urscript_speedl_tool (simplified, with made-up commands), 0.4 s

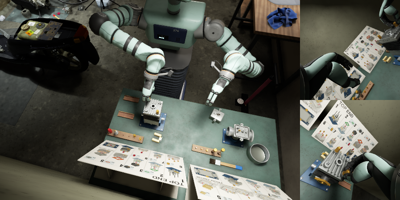R -14 764 408, 1 100 1, -45 1 -90, 4, tips 11 30 104, 21 48 105, 5 46 105. L 263 727 373, -22 90 -37, 46 43 78, 37, tips 12 -14 105, 17 -64 105, 4 -64 106. Base. Camera 969, -1 89 46, 100 1 0

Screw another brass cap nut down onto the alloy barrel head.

right: speedl(in_tool([0.000, 0.000, -0.001, 0.00, 0.01, 1.89]), a=5)
right: rq_move(242)
right: set_thumb([-0.010, -0.032, 0.010])
right: set_index([0.004, 0.018, 0.006])
right: set_middle([0.001, 0.013, 0.004])
left: speedl(in_tool([-0.001, 0.000, 0.000, 0.00, 0.00, 0.00]), a=5)
left: rq_move(138)
left: set_thumb([0.000, 0.000, 0.000])
left: set_index([0.000, 0.000, 0.000])
left: set_middle([0.000, 0.000, 0.000])
set_base([0.000, 0.000, 0.000])
